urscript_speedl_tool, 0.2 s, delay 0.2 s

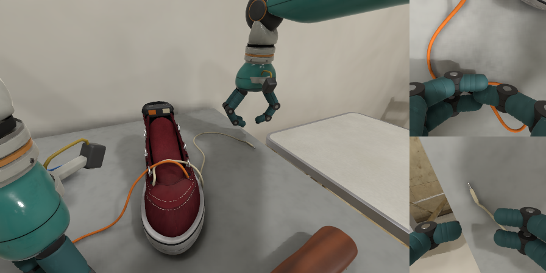R 113 202 412, 0 100 2, -99 0 -16, 30, tips 0 -24 129, 12 23 131, -12 23 130. L -151 232 94, 0 100 -1, 89 -1 -45, 0, tips 0 4 129, 12 1 129, -12 -2 131. Base. Head -12 30. Camera 1061, 0 50 86, 100 0 0

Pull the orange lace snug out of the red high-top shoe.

speedl(in_tool([0.000, 0.000, 0.000, 0.00, 0.00, 0.00]), a=5) # right
rq_move(195) # right
set_thumb([0.000, 0.000, 0.000]) # right
set_index([0.000, 0.000, 0.000]) # right
set_middle([0.000, 0.000, 0.000]) # right
speedl(in_tool([0.040, 0.008, -0.033, -0.15, -0.09, 0.55]), a=5) # left
rq_move(255) # left
set_thumb([0.000, 0.000, 0.000]) # left
set_index([0.000, 0.000, 0.000]) # left
set_middle([0.000, 0.000, 0.000]) # left
set_base([0.000, 0.000, 0.00])
set_head([0.00, 0.00])
